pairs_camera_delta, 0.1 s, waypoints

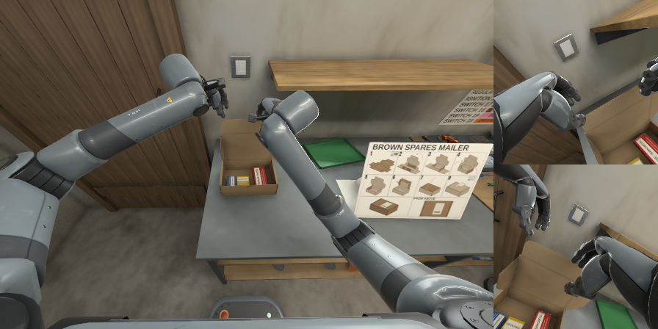R 52 -141 566, -20 36 91, 0 -93 36, 44, tips 16 16 123, 26 77 125, 6 77 125, -13 41 66. L -86 -199 598, 26 52 82, -4 85 -53, 29, tips 17 -24 123, 26 -70 125, 6 -70 125, -13 -40 66. Base. Head -1 47. Camera 1426, 0 -69 -73

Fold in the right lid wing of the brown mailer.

R: position x=+98 y=+41 z=+19 rotation rx=-3.1 ry=-13.6 rz=+3.2 grip=+2 thumb thumb_x=+0 thumb_y=-1 thumb_z=+0 index index_x=+0 index_y=+1 index_z=+0 middle middle_x=+0 middle_y=+1 middle_z=+0 ring ring_x=+0 ring_y=+0 ring_z=+1 | L: position x=+74 y=+4 z=+0 rotation rx=+9.5 ry=-14.3 rz=+4.4 grip=-1 thumb thumb_x=+0 thumb_y=+0 thumb_z=-1 index index_x=+0 index_y=+0 index_z=+0 middle middle_x=+0 middle_y=+0 middle_z=+0 ring ring_x=+0 ring_y=+0 ring_z=+0 | base forward=+0 left=+0 turn_left=-0.1 | head pan=-0.9 tilt=-0.1
